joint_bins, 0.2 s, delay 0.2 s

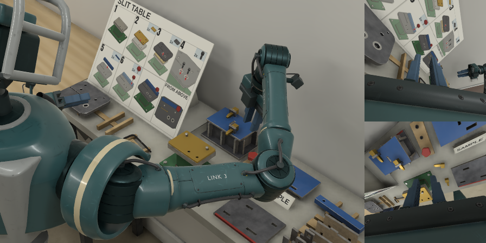R joints 72 40 -54 76 -101 102 -119, 556 -262 174, 3 20 -98, -51 -84 -18, 22. L joints 3 62 -33 113 -108 -10 30, 492 229 101, 84 -54 -7, -30 -57 76, 20. Torso joints 425. Base. Camera -498 -694 1070, 67 40 -62, 52 -86 0

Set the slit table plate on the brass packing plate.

130 109 116 90 116 114 97 52 104 131 147 128 180 105 135 47 128 128 128 128
